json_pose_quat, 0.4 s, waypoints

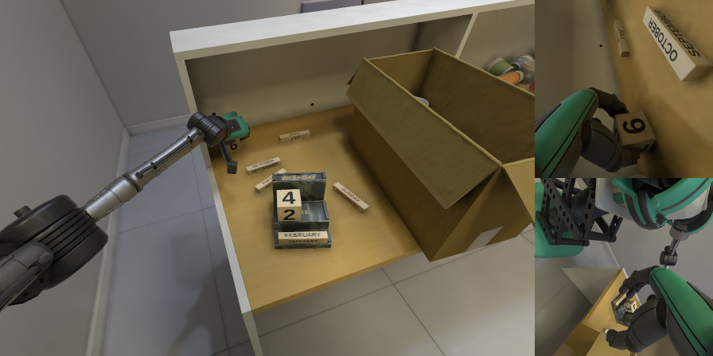R 330 -303 305, 49 19 -85, -58 80 -15, 57, tips 15 11 124, 23 82 125, 7 83 125, -10 40 66, -21 39 60. L 771 331 40, 46 54 -70, -78 63 -4, 45, tips 15 -16 124, 24 -76 126, 7 -76 125, -10 -40 62, -21 -40 56. Base. Head 16 31. Camera 176 24 481, 70 23 -68, 27 -96 -6
{"right": {"position": [0.330, -0.303, 0.305], "rotation": [0.274, -0.318, 0.908, 0.010], "gripper": 0.057, "thumb": [0.015, 0.011, 0.124], "index": [0.023, 0.082, 0.125], "middle": [0.007, 0.083, 0.125], "ring": [-0.010, 0.040, 0.066], "little": [-0.021, 0.039, 0.060]}, "left": {"position": [0.771, 0.331, 0.040], "rotation": [0.354, -0.404, 0.830, 0.151], "gripper": 0.045, "thumb": [0.015, -0.016, 0.124], "index": [0.024, -0.076, 0.126], "middle": [0.007, -0.076, 0.125], "ring": [-0.010, -0.040, 0.062], "little": [-0.021, -0.040, 0.056]}, "base": [0.000, 0.000, 0.000], "head": [0.274, 0.549]}

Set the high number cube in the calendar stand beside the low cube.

{"right": {"thumb": [0.015, 0.010, 0.124], "ring": [-0.010, 0.041, 0.066]}, "left": {"position": [0.759, 0.316, 0.072], "gripper": 0.030, "thumb": [0.016, -0.037, 0.120], "index": [0.023, -0.067, 0.124], "middle": [0.006, -0.066, 0.123], "ring": [-0.010, -0.041, 0.057], "little": [-0.021, -0.040, 0.052]}, "base": [0.000, 0.000, -0.001]}
